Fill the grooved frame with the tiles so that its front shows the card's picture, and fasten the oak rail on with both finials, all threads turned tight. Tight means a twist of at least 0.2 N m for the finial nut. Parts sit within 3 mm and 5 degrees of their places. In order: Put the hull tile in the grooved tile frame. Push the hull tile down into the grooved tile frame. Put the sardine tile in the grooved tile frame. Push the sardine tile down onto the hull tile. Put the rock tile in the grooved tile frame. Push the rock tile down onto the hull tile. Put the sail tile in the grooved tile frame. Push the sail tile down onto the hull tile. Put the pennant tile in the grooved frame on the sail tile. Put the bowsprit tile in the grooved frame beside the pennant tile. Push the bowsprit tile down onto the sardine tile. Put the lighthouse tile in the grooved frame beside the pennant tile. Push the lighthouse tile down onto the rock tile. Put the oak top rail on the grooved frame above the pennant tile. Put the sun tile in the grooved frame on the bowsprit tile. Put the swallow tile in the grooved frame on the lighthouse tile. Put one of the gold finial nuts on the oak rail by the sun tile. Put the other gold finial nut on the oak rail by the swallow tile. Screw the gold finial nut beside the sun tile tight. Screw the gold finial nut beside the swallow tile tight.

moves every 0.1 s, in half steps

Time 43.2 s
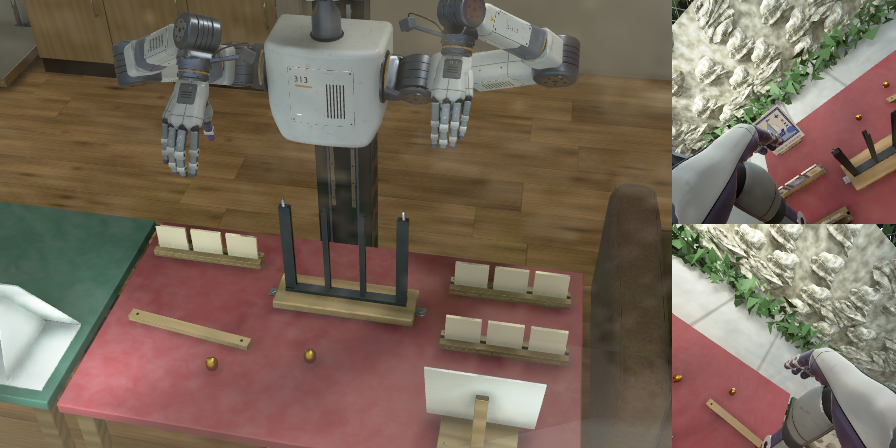C540 R428739591500600500478500402096t515488623i521606624m504606625r487607622l472604602e385733668 L545742613500600500522500598096t515512623i521394624m504394625r487393622l472396602e611740669

hold
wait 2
R500502500e496496500 L500502500e503496502
Re491492500 Le505494503
Re488490500 Le508490502
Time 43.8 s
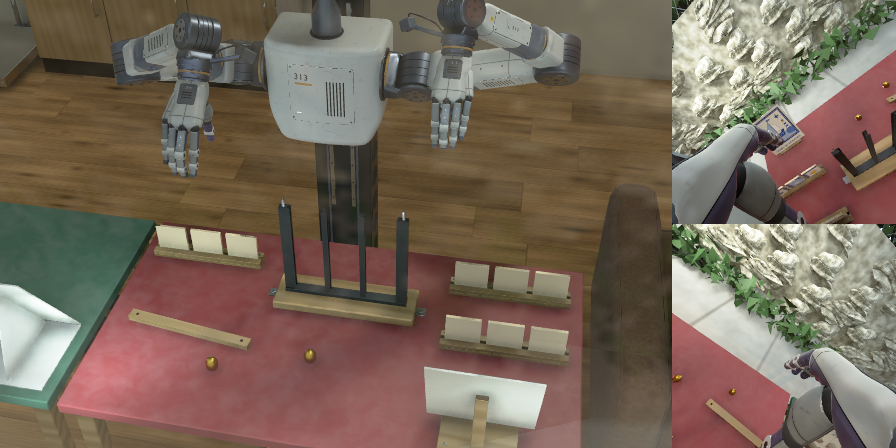C540 R428739591500600500478500402096t515488623i521606624m504606625r487607622l472604602e385732668 L545742613500600500522500598096t515512623i521394624m504394625r487393622l472396602e612739669

Re488490500 Le508490502
Re488488500 Le509488505
Re488486500 Le509486505
Re486482501 Le510484506
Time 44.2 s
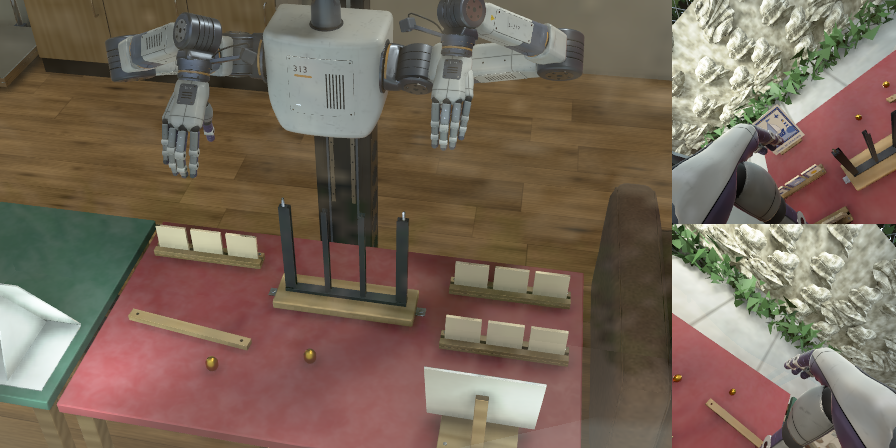C540 R428739591500600500478500402096t515488623i521606624m504606625r487607622l472604602e383730668 L545742613500600500522500598096t515512623i521394624m504394625r487393622l472396602e613737670

Re484480500 Le510482506
Re484480500 Le512480507
R500502500e484478500 Le511478509
Re486478501 L500502500e511478509
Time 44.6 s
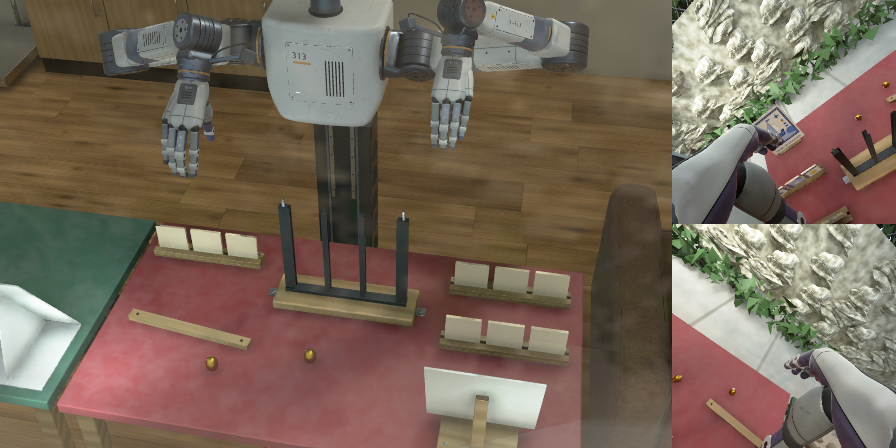C540 R428739591500600500478500402096t515488623i521606624m504606625r487607622l472604602e379726668 L545742613500600500522500598096t515512623i521394624m504394625r487393622l472396602e615733671

Re486476501 Le510478508
Re487478502 Le510478508
Re487478502 Le510478508
Re488478500 Le509476509
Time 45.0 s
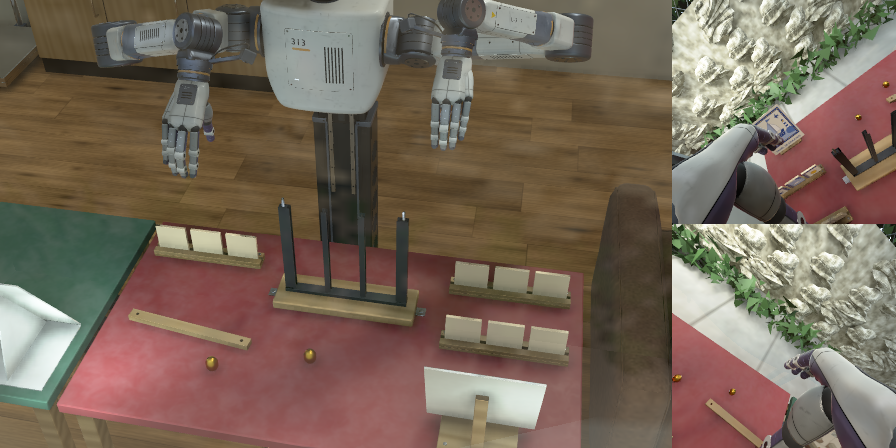C540 R428739591500600500478500402096t515488623i521606624m504606625r487607622l472604602e377721669 L545742613500600500522500598096t515512623i521394624m504394625r487393622l472396602e617728673

Re488476500 Le509474509
Re489474503 Le509474509
Re489476503 Le507476508
Re490478501 L500500500e507476508
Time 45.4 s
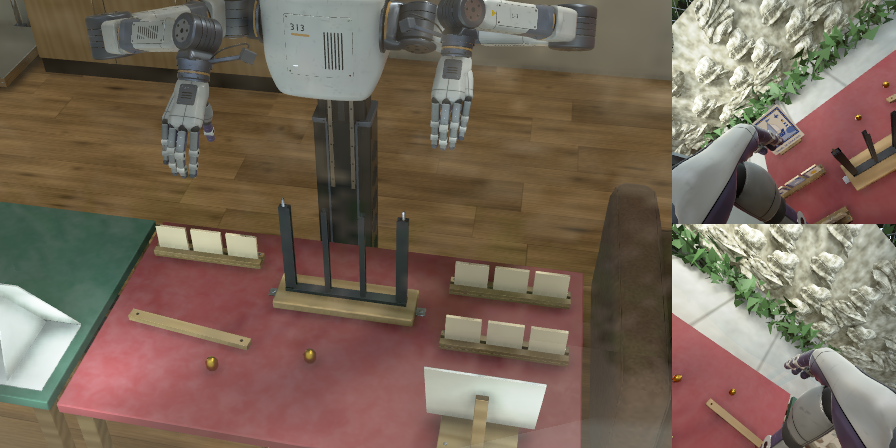C540 R428739591500600500478500402096t515488623i521606624m504606625r487607622l472604602e375717669 L545742613500600500522500598096t515512623i521394624m504394625r487393622l472396602e619723674

Re493478501 Le507474508
R500498500e493478501 Le505476507
Re495482502 Le503480506
Re495486502 L500498500e503484506
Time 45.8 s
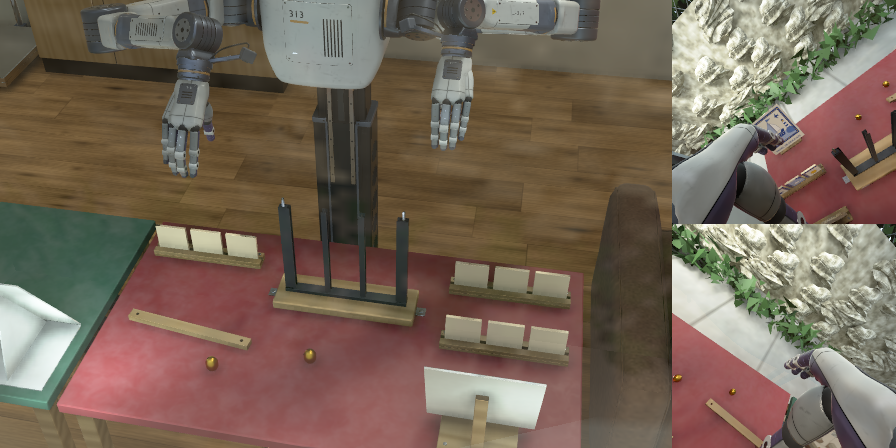C540 R428739591500600500478500402096t515488623i521606624m504606625r487607622l472604602e373712669 L545742613500600500522500598096t515512623i521394624m504394625r487393622l472396602e620719676

Re497488501 Le503486504
Re497488501 Le503488504
hold
Re500496500 Le501494503
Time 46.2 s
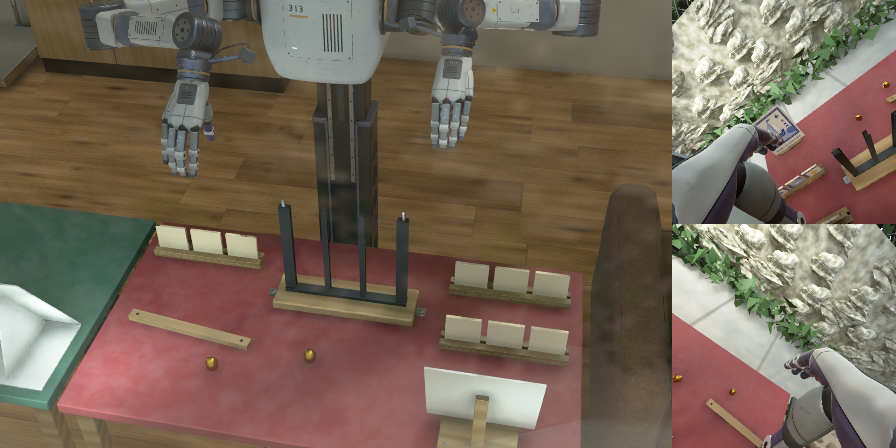C540 R428739591500600500478500402096t515488623i521606624m504606625r487607622l472604602e373710669 L545742613500600500522500598096t515512623i521394624m504394625r487393622l472396602e620716677

hold
hold
hold
B500502500
B500511500
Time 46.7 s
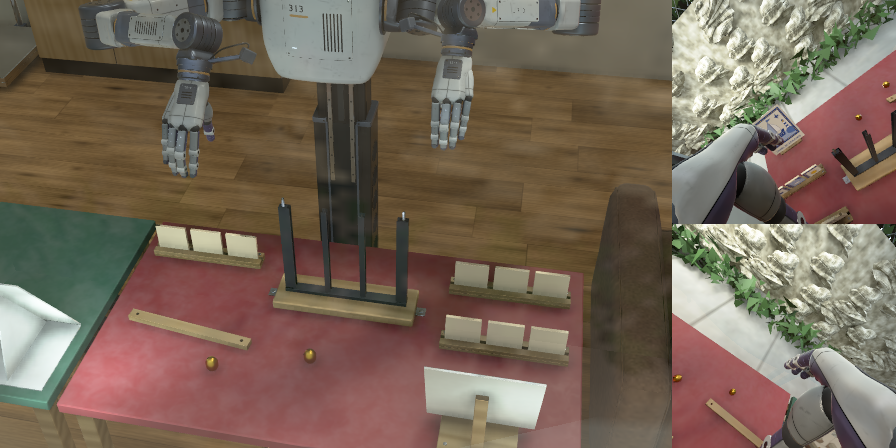C540 R428739591500600500478500402096t515488623i521606624m504606625r487607622l472604602e373710669 L545742613500600500522500598096t515512623i521394624m504394625r487393622l472396602e620716677

B500527500
B500543500
B500554500
B500557500
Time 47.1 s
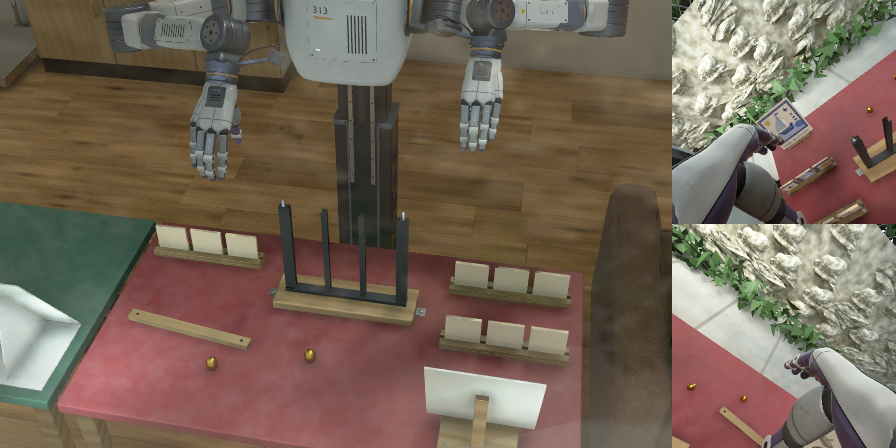C540 R446739587500600500478500402096t515488623i521606624m504606625r487607622l472604602e387710666 L562742609500600500522500598096t515512623i521394624m504394625r487393622l472396602e634716673

B500554500
B500544500
B500529500
hold
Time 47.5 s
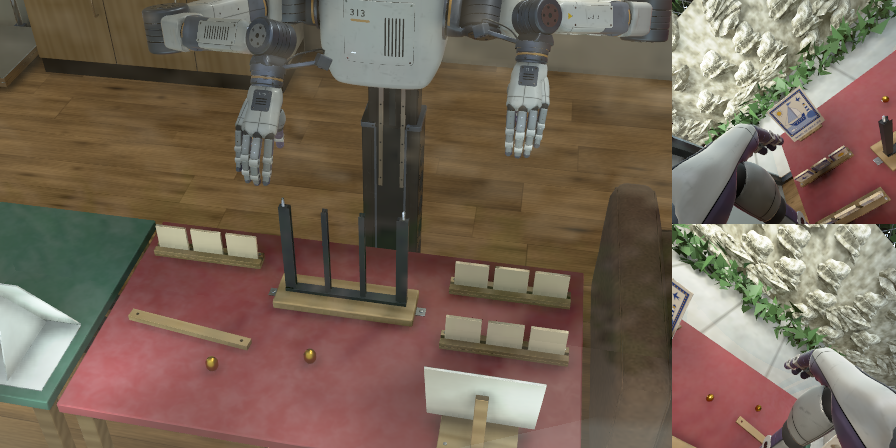C540 R463739583499600500478500402096t515488623i521606624m504606625r487607622l472604602e406710662 L579742605499600500522500598096t515512623i521394624m504394625r487393622l472396602e653716669

hold
hold
hold
hold
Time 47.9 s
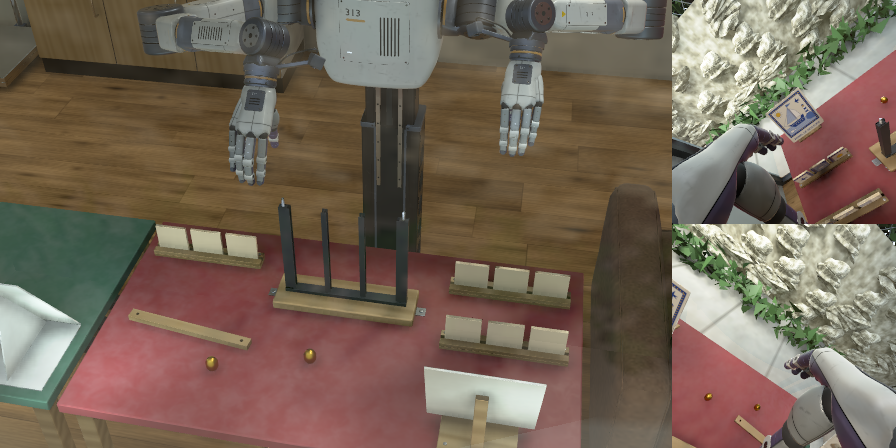C540 R460739584500600500478500402096t515488623i521606624m504606625r487607622l472604602e405710662 L576742606500600500522500598096t515512623i521394624m504394625r487393622l472396602e653716669

hold
hold
hold
hold
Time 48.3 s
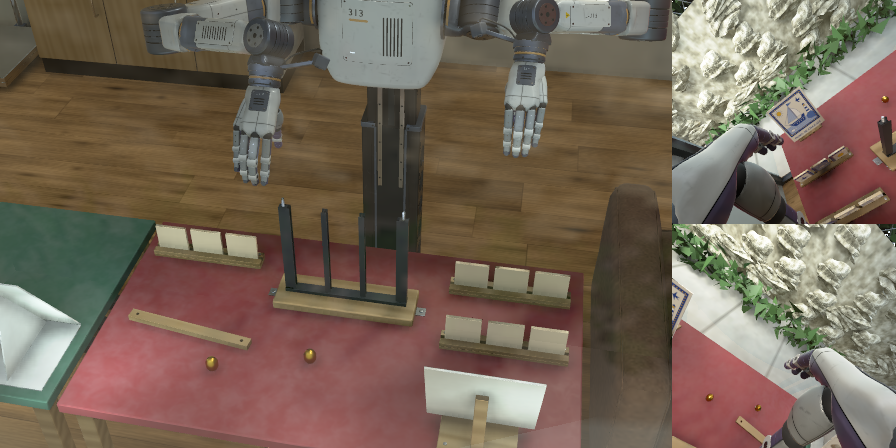C540 R461739584500600500478500402096t515488623i521606624m504606625r487607622l472604602e406710662 L578742605500600500522500598096t515512623i521394624m504394625r487393622l472396602e653716669

hold
hold
Lt501500500i500499500
Lt520488503i501493497m500496500r500499500
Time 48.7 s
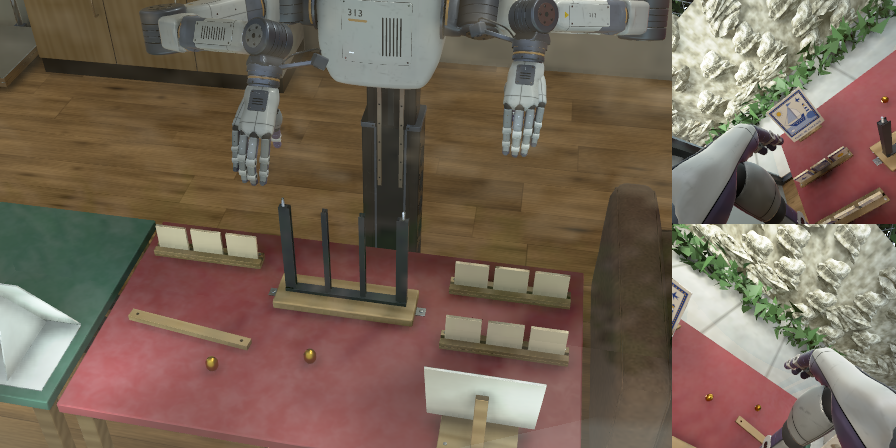C540 R461739584500600500478500402096t515488623i521606624m504606625r487607622l472604602e406710662 L578742605500600500522500598096t516512623i521394624m504394625r487393622l472396602e653716669

Lt550458495i502483492m500486497r499491497l499498499
Lt559428477i504468479m500466488r498484494l495492495
Lt535411458i505470478m500466485r496470483l491486489
Lt495421455m500471482l490485486
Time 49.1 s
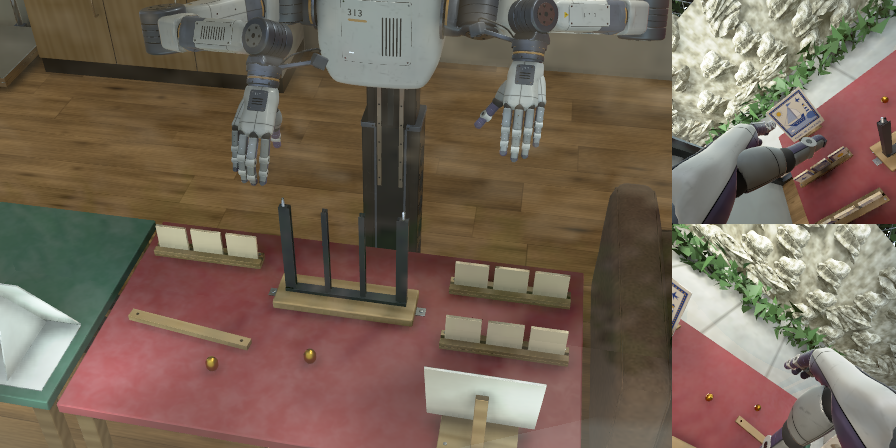C540 R461739584500600500478500402096t515488623i521606624m504606625r487607622l472604602e406710662 L577742605500600500522500598055t579432596i525365606m504359613r485369611l466386595e653716669

Lt479451470i502491491r497485488l493490490
Lt483479487m501492493r499495495l496494493
Lt492495499i501500500m501508507r499500500l499498497
Lt495507510i502511509m500558523r502531517l501511508
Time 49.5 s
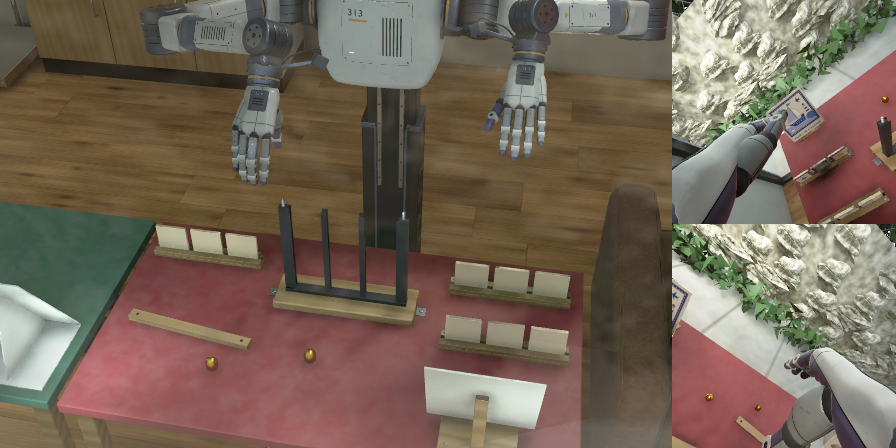C540 R461739584500600500478500402096t515488623i521606624m504606625r487607622l472604602e406710662 L578742605500600500522500598026t558399577i527362604m505354610r483361604l461379588e653716669

Lt489515516i502522515m500603497r505583509l507551518
Lt480520515i502519513m501596454r507599467l515580492
Lt479516509i501513507m499554438r505569441l515569462
Lt485507502l513533453
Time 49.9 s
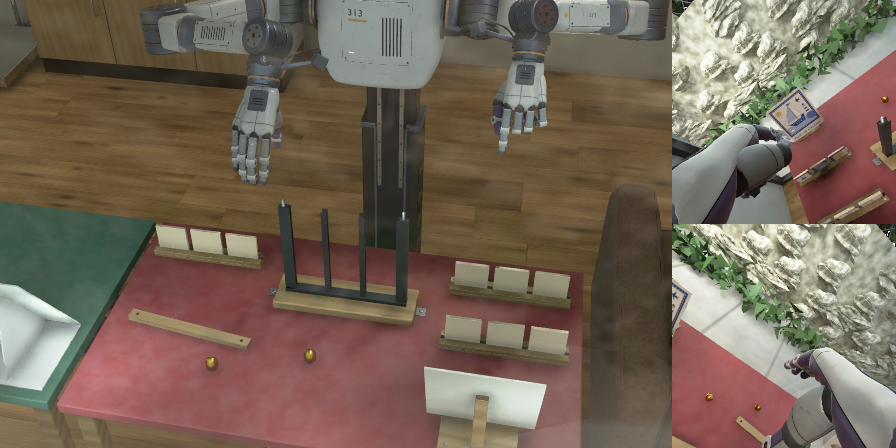C540 R461739584500600500478500402096t515488623i521606624m504606625r487607622l472604602e406710662 L578742605500600500522500598000t536418594i528389622m505460571r490464572l477462574e653716669

Lt495503499i501502500m501500487l506505472
Lt499503501m500499496
Lt499502502i500499499r500498496l500500495
R502502501501500498500 Lt499501501r500500498l500500498
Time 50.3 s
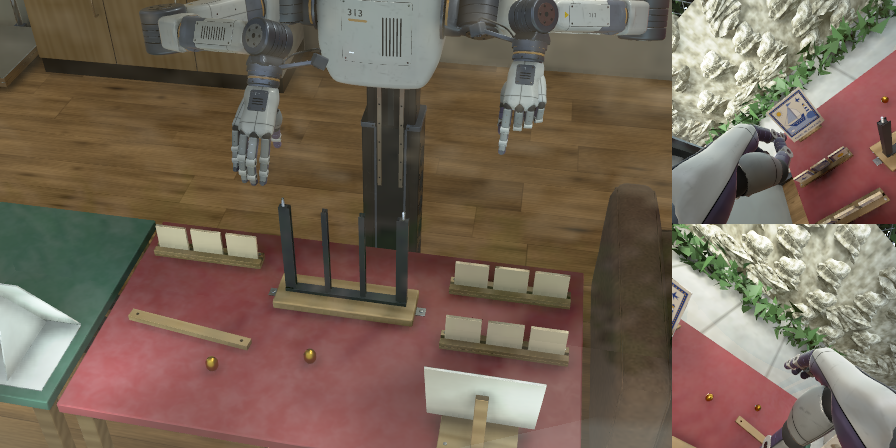C540 R461739584500600500478500402096t515488623i521606624m504606625r487607622l472604602e406710662 L578742605500600500522500598000t533421595i528393624m505460564r490463560l478463556e653716669

R505504503501500494500 Lt500501500r500500498l500500498
R510508508503502486500 Li501496498r500499499l500500499
R515512510505504478500e487508511 Lt500501500r500499499
R519514515508506470500e485502515
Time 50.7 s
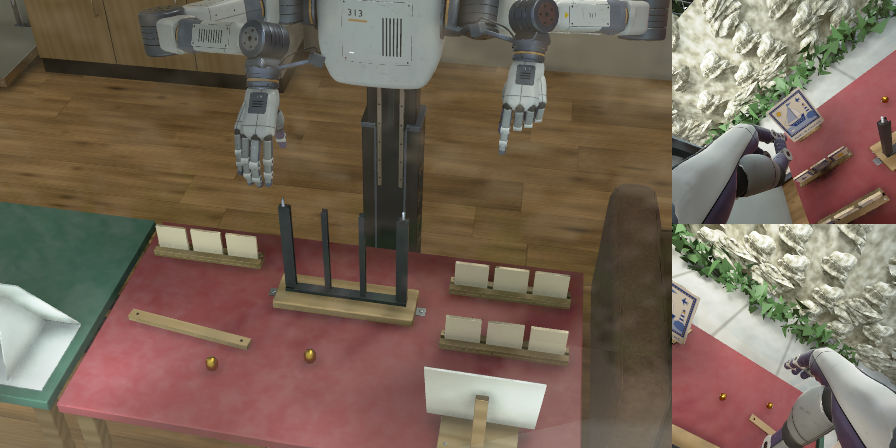C540 R464741585511599503477505403096t515488623i521606624m504606625r487607622l472604602e404712663 L578742605500600500522500598000t533422594i528394624m505460564r490463559l478463555e653716669

R522516519509508464500e480506519
R528514524511510456500e477514521
R533512527515512449500e476516523
R535506531518516439500e474518527
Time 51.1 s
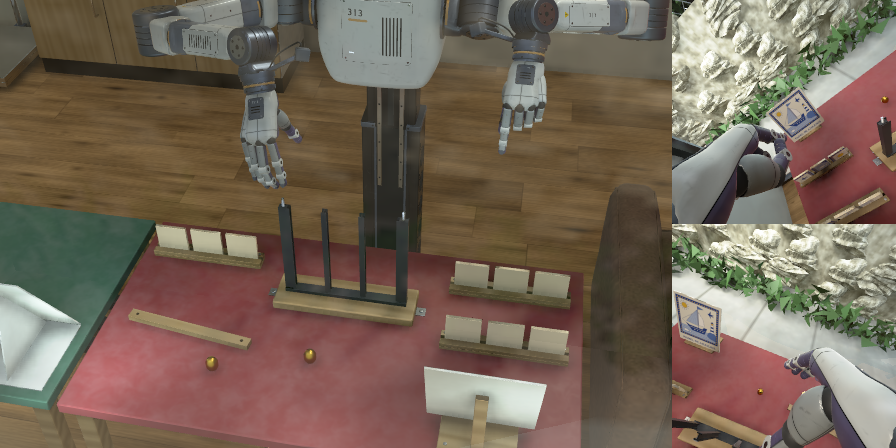C540 R471743590541591509474521406096t515488623i521606624m504606625r487607622l472604602e400714667 L578742605500600500522500598000t533422595i528394624m505460564r490463559l478463554e653716669

R536498534522520432500e471520532
R538488535526524428500e468520537
R533478535532530422500e469518540
R527466533538534416500e465524547
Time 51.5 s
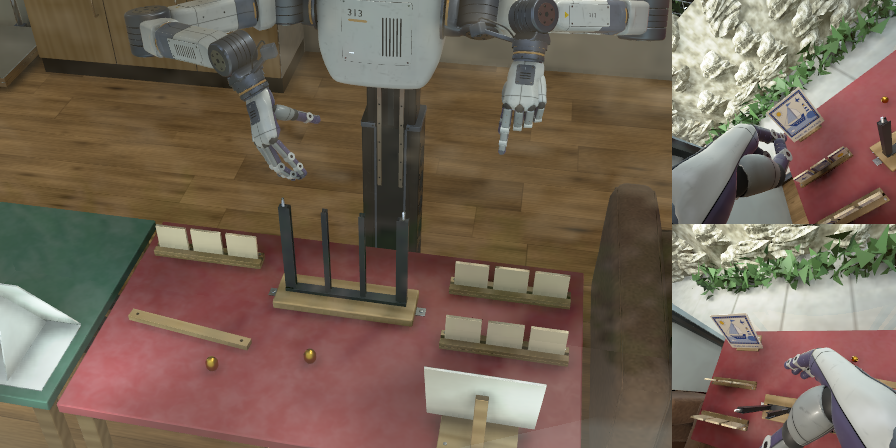C540 R480739597581557511476551417096t515488623i521606624m504606625r487607622l472604602e394717674 L578742605500600500522500598000t533422595i528394624m505460564r490463559l478463554e653716669

R518452529542538411500e465524551
R506442522547542407500e464524556
R489434512552544406500e467522559
R470432504559546402500e468520562 Le500500500
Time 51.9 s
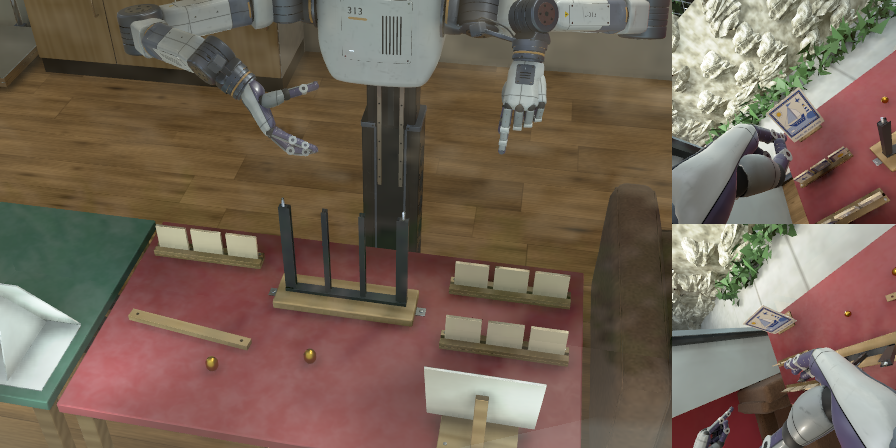C540 R481725600600497493499583444096t515488623i521606624m504606625r487607622l472604602e388721684 L577742605500600500522500598000t533422595i528394624m505460564r490463559l478463554e653715669

R450434495564548401500e469522565
R430438486569552396500e472520567
R408450481572552396500e475516571
R389468477573552394500e477516574
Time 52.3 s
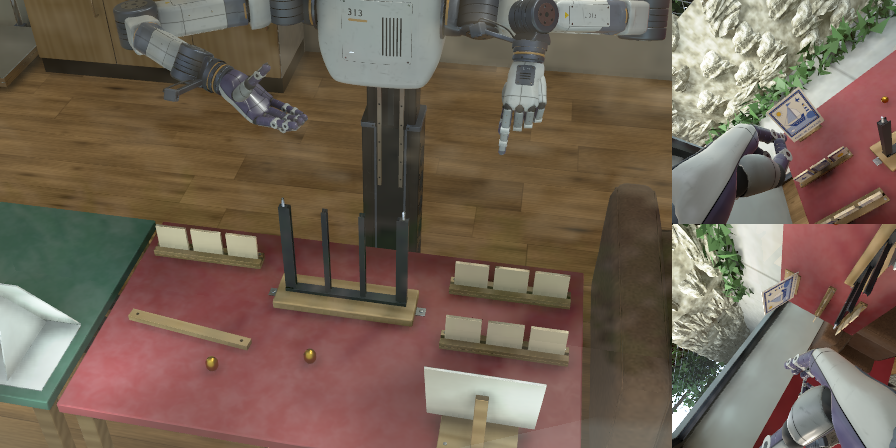C540 R465712596568449447548585478096t515488623i521606624m504606625r487607622l472604602e382725697 L578742605500600500522500598000t533422595i528394624m505460564r490463559l478463554e653716669

R375486478573552394500e481514576
R366508483576552391500e484510574
R363532491575552393500e489508574
R362556501573552394500e489504574
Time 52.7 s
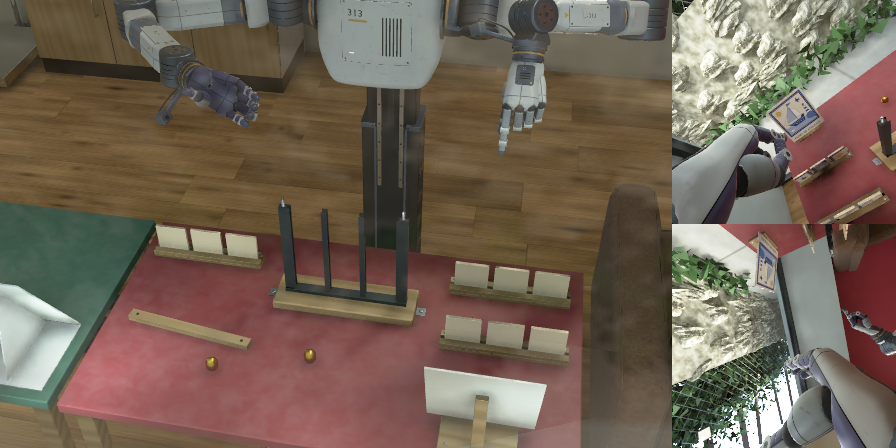C540 R436715591503461408591540486096t515488623i521606624m504606625r487607622l472604602e379727712 L578742605500600500522500598000t533422595i528394624m505460564r490463559l478463554e653716669

R366572515570554395500e494500572
R376590530569554396500e497498571
R391598545564554401500
R403606558563554402500
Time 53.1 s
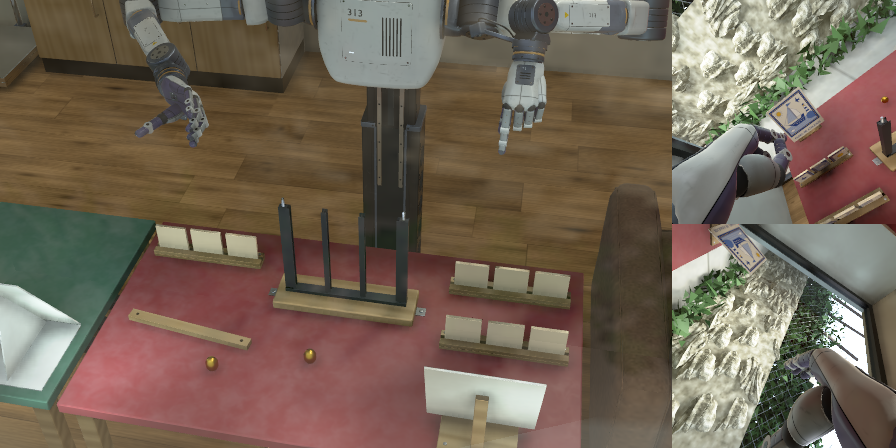C540 R410735598460520410589486457096t515488623i521606624m504606625r487607622l472604602e378727726 L578742605500600500522500598000t533422595i528394624m505460564r490463559l478463554e653716669

R420604570559556409500
R432596577557558415500
R445588582554558420500
R458578584549558424500
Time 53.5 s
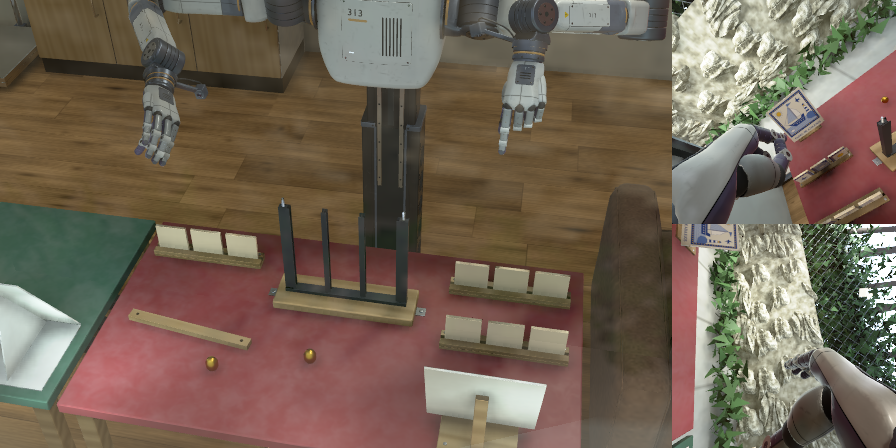C540 R397756614459573445550467420096t515488623i521606624m504606625r487607622l472604602e380725737 L578742605500600500522500598000t533422595i528394624m505460564r490463559l478463554e653716669

R470566582545558431500
R478552577540556440500
R486538570535550449500
R493530562530544457500
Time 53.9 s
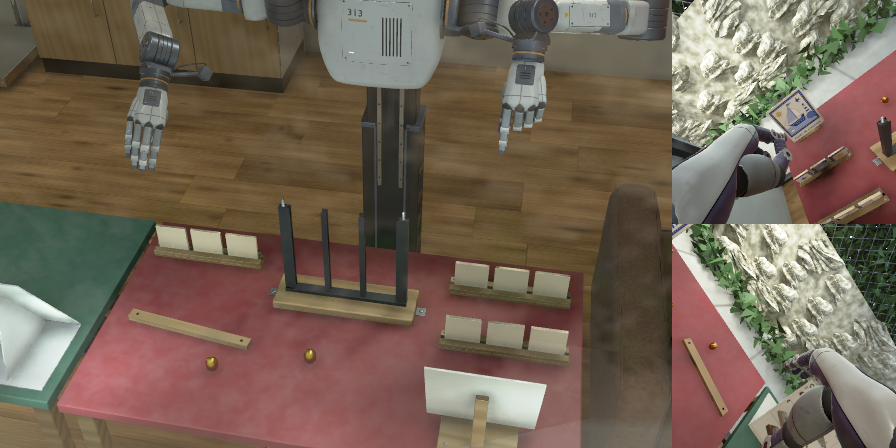C540 R394767631480596479505480402096t515488623i521606624m504606625r487607622l472604602e381723744 L578742605500600500522500598000t533422595i528394624m505460564r490463559l478463554e653716669

R499524555527536464500
R502518547523530471500
R502512538520524477500
R502508529516520484500
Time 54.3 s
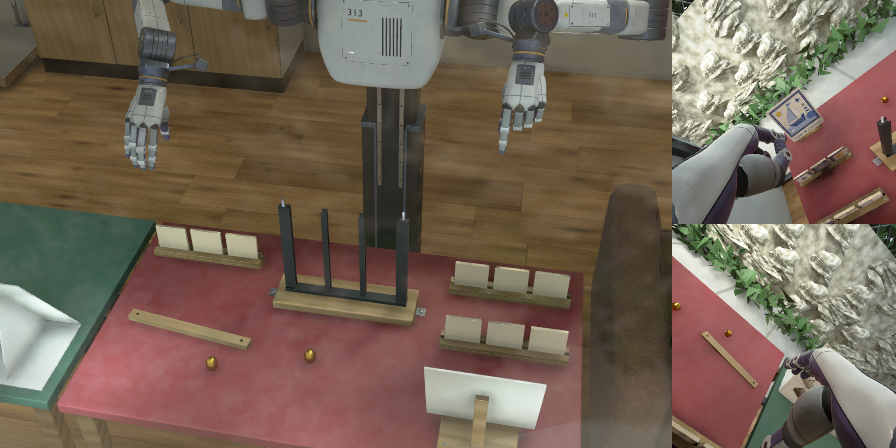C540 R395770640496600496483496402096t515488623i521606624m504606625r487607622l472604602e382722747 L578742605500600500522500598000t533422595i528394624m505460564r490463559l478463554e653716669

R501506519510514490500
R500504512506506494500
hold
hold
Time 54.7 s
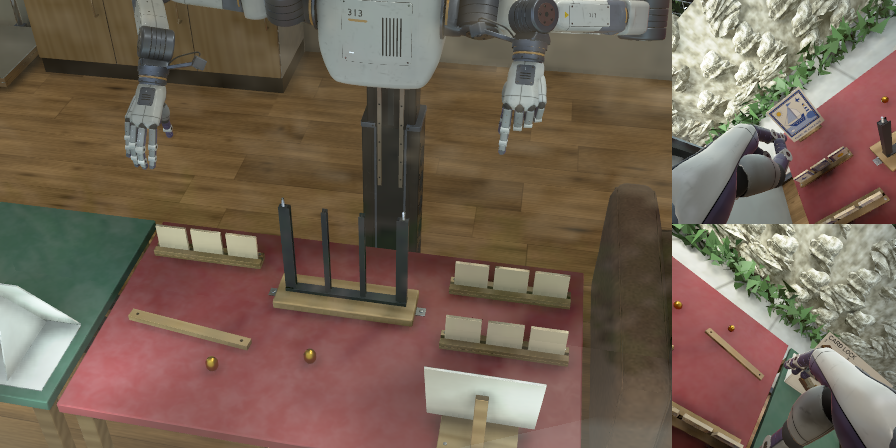C540 R395771643500600500478500402096t515488623i521606624m504606625r487607622l472604602e382722748 L578742605500600500522500598000t533422595i528394624m505460564r490463559l478463554e653716669

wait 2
Ri501500500r500495501
Rm501500500r500472499l501485506
Ri502500500m502500500r501440477l505454502
Rr502441452l507436478
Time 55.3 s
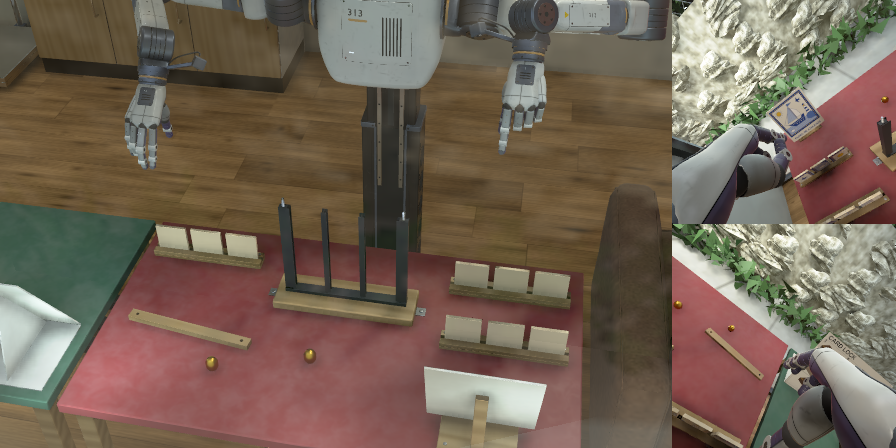C540 R395771643500600500478500402096t515488623i522606624m505606625r486575619l473586609e382722748 L578742605500600500522500598000t533422595i528394624m505460564r490463559l478463554e653716669

Rr504465447l506452454
Rr502491466l504479458
Rl501499479
Rr500500498l500502494
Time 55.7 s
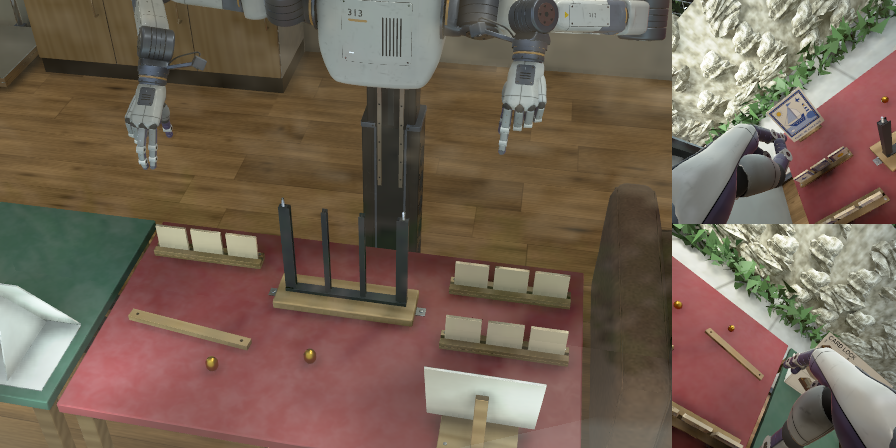C540 R395771643500600500479500402096t515488623i523606624m506606625r490540567l478538563e382722748 L578742605500600500522500598000t533422595i528394624m505460564r490463559l478463554e653716669

R500506500t500509501i501487501m500490500r500500499l501501496
R498520503t500512501i501485501m500488500
R496540507t500513501i500487500m500488500
R494562510t500512500i500489500m500488500
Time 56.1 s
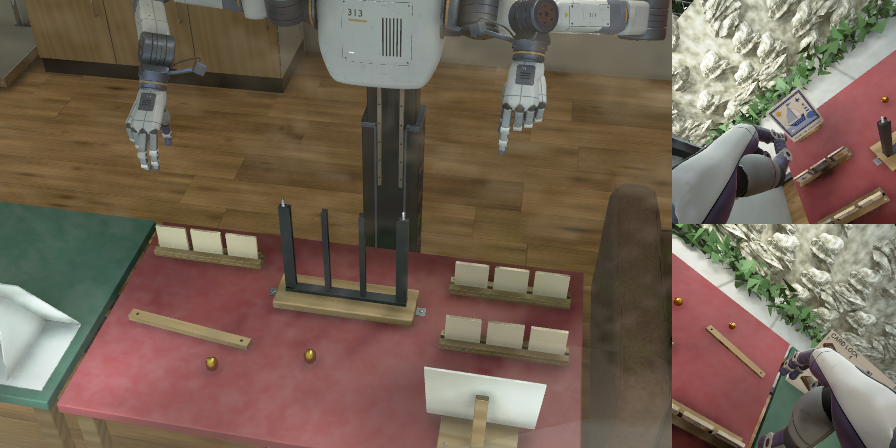C540 R395776643500600500479500402077t515500624i524590625m506594625r490540566l479539560e382722748 L578742605500600500522500598000t533422595i528394624m505460564r490463559l478463554e653716669

R492582514t500513500i500488500m500488500
R490596515t500513500i500487500m500488500
R489602517t500512500i500488500m500488500
R490602515t500511500i500488500m500488500
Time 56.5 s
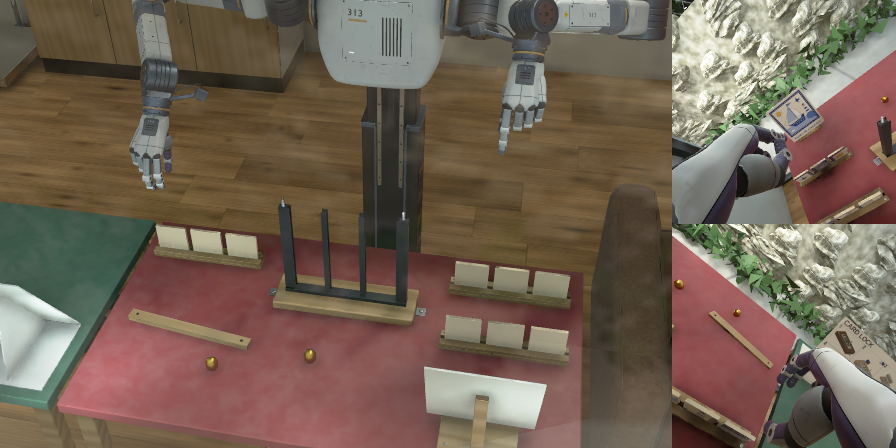C540 R393795646500600500479500402046t515515624i524575625m506579625r490540566l479539560e382721748 L578742605500600500522500598000t533422595i528394624m505460564r490463559l478463554e653716669

R490602517t500509500i500488500m501488500
R490602517t500509500i500489500m501488500
R490600517t500510500i500495500m500489500
R490594515t500509500i500497500m500494500
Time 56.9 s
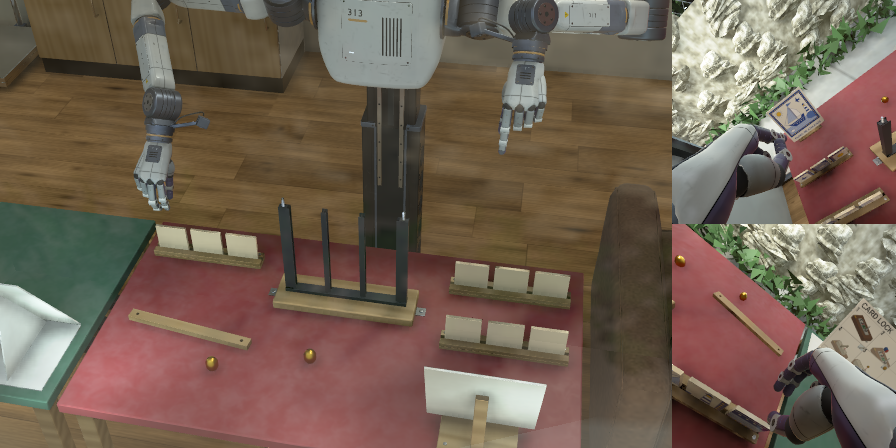C540 R391815650500600500479500402022t515527625i524563626m506564626r490540566l479539560e381724744 L578742605500600500522500598000t533422595i528394624m505460564r490463559l478463554e653716669

R491580511t500504500m500497500
R493556508499502502500i500498500m500499500
R497534505t501507498i499495499m500495498r500501499l500500499
R498516503t500502500i500499500m500499500r500501500l499500500
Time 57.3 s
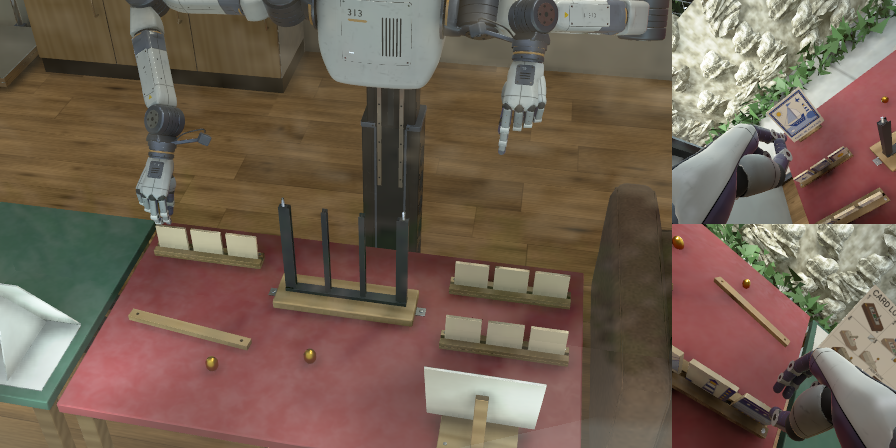C540 R390825651500600500478500402013t516532624i523560625m506561625r490540566l479539559e380727740 L577742605500600500522500598000t533422595i528394624m505460564r490463559l478463554e653716669

Ri500501500l500500501
Rm500502501l500500501
R500498500
R500500500
R500510500
R500526500
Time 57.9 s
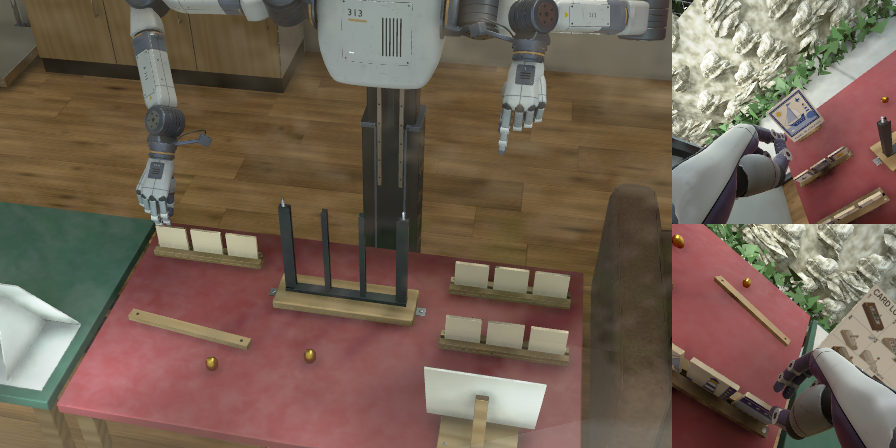C540 R390826651499600500478500403016t515531625i524562625m506562625r490541566l478539560e380727739 L578742605500600500522500598000t533422595i528394624m505460564r490463559l478463554e653716669

R500538500
R500544500t500504500i500496500m500496500
R502540501t500506500i500495500m500495500
R500534500i500495500m500494500
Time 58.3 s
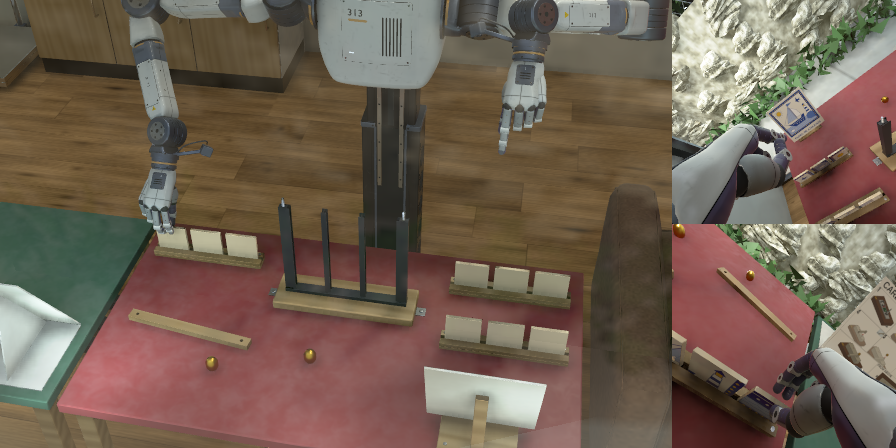C540 R390834651500600500478500402010t515534625i524559626m506559626r490541566l478539560e379730735 L577742605500600500522500598000t533422595i528394624m505460564r490463559l478463554e653716669

R500520500t500505500i500495500m500494500
R500510500t500505500i500495500m500494500
Rt500500499i500494500m500500499
Rt500504498i500498499m500498498
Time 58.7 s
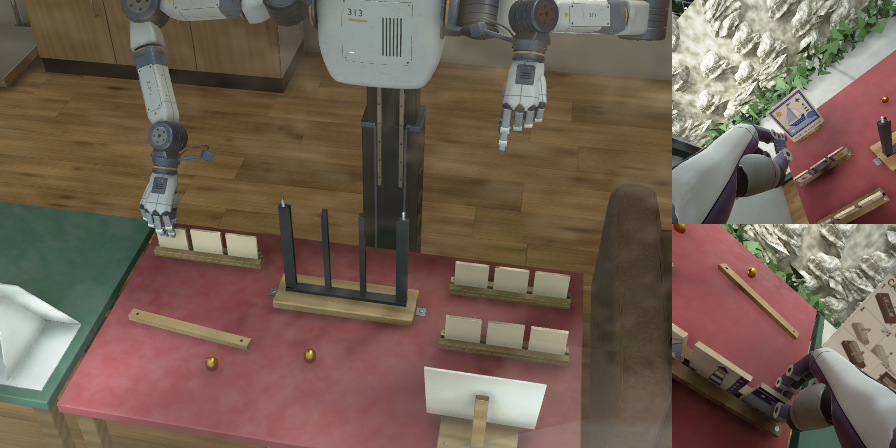C540 R390836651499600500478499402004t515536625i524555626m507555626r490541566l478539560e379732734 L578742605500600500522500598000t533422595i528394624m505460564r490463559l478463554e653716669

Rt501509497i499498499m499496498r500500498l501500498
Rt501513496i499497498m499494498r500500497l501500497
Rm499495498
Rt501510497i499496498r500500497l501500497
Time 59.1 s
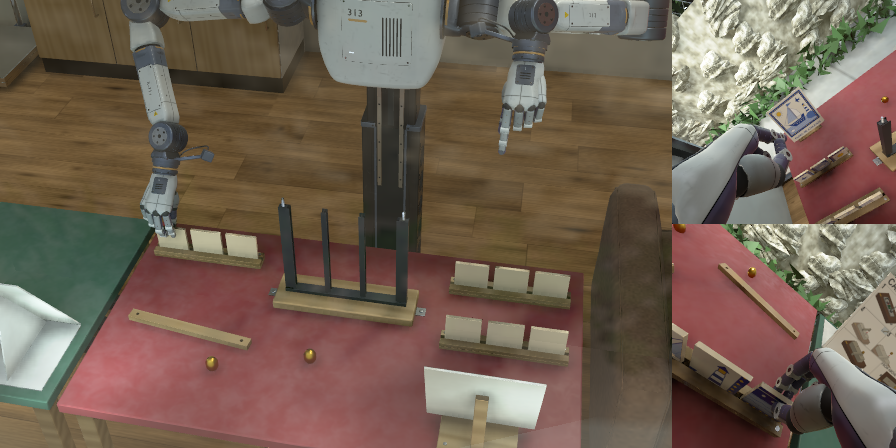C540 R390836651499600500478500402003t515537624i524555626m506555626r490541564l479539557e379732734 L578742605500600500522500598000t533422595i528394624m505460564r490463559l478463554e653716669

Rr500500497
Rl501500497 L495496502
Rr500500497 L478488506497500501500
R500494500 L456478512495500502500
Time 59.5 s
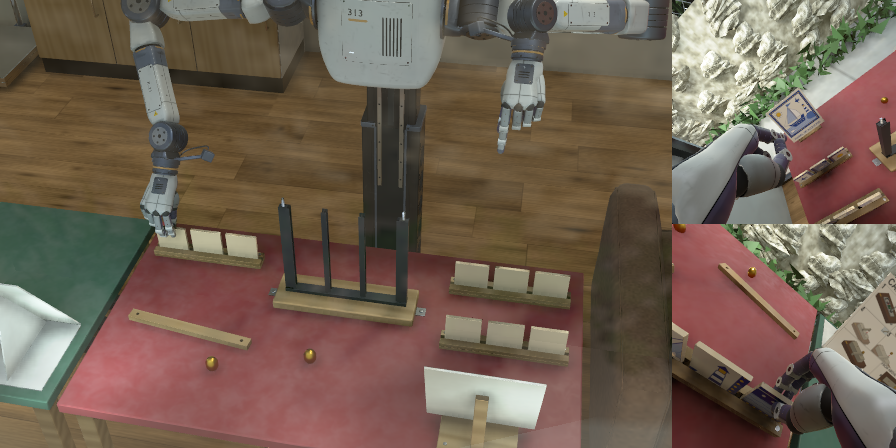C540 R390837651499600500478500402003t515537624i524555625m506555625r490540561l479539554e379732734 L576741606500600500522500598000t533422595i528394624m505460564r490463559l478463554e653715668

R500482500r500501497l500500498 L429466520493502501500
R498462499 L409460525492502502500
R498440499 L394460530490502501500e450412442
R500420500r499501498l500501499 L391466531489500503500e437406444
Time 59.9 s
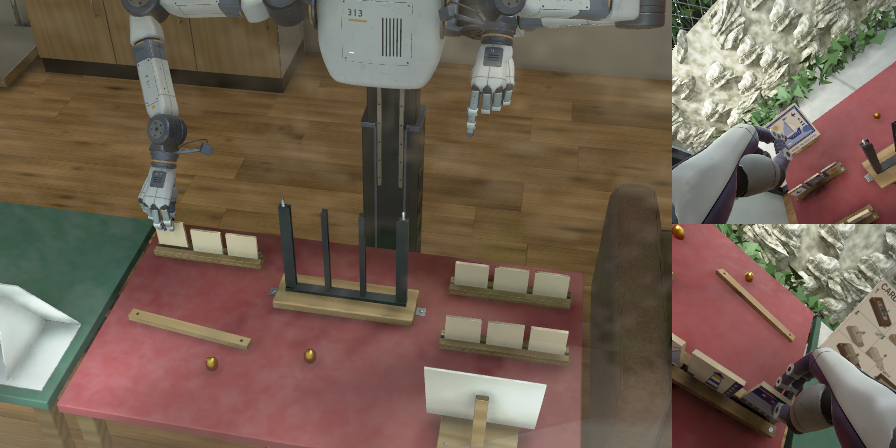C540 R390830651499600500478500403003t515537624i524555625m506555625r490541558l479539553e380729737 L560734610499600494523506597000t533422595i528394624m505460564r490463559l478463554e646702659

R508402498 L388474534489502503500e425404445
R523396492 L388480534491502504500e414410445
R546400482 L386488533491502504500e401412447
R570416473502498501500m500495498r500501499l500501499 L386496533491502504500e390418450
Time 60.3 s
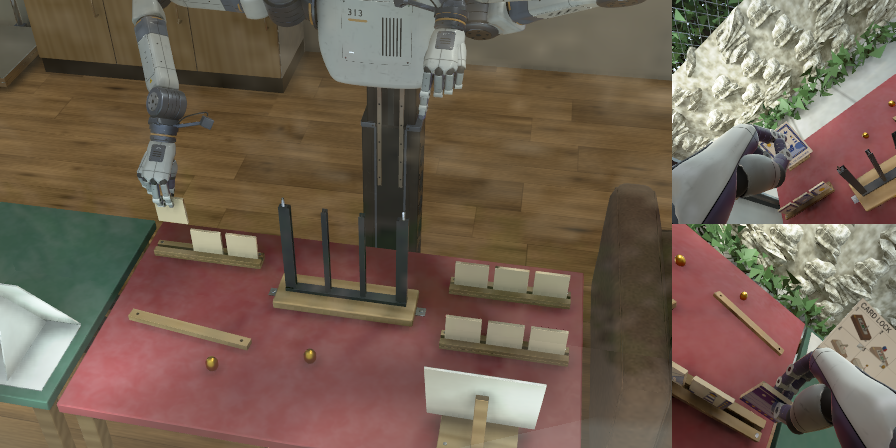C540 R392813650499600499478499403003t515537624i524555625m506555625r490542557l479540552e381723745 L540730616497599488523513596000t533422595i528394624m505460564r490463559l478463554e629683649

R588432464503500504500 L384506532489502503500e379426454
R596442459 L387518531488502505500e368438457
R598446459501500503500 L392538529488502505500e363452458
R599446461501500503500 L405558527488502505500
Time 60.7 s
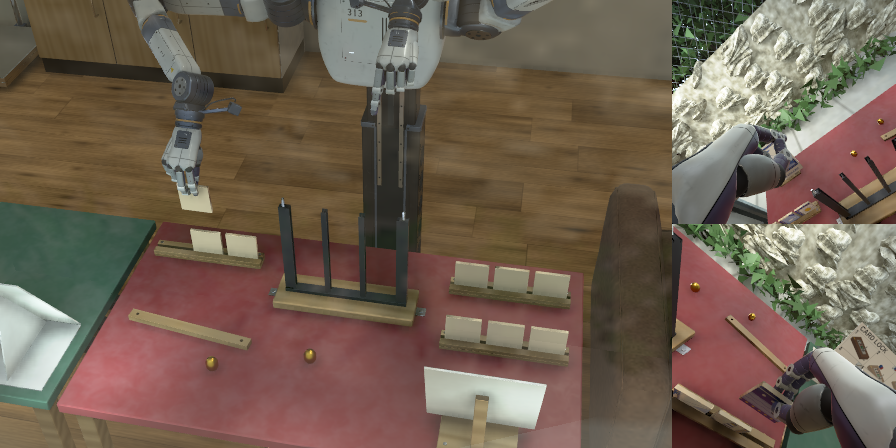C540 R412798643497600501478500403003t515537624i524555625m506555626r490543556l478541551e380727737 L515733622495598479524522595000t533422595i528394624m505460564r490463559l478463554e604670640

R601446462501500503500e492526407 L426582523486502504500
R602446461501500503500e496518392 L447602517486502504500
R600446460e503512383 L471614511488502505500
R598448459501500503500 L488618505488502505500
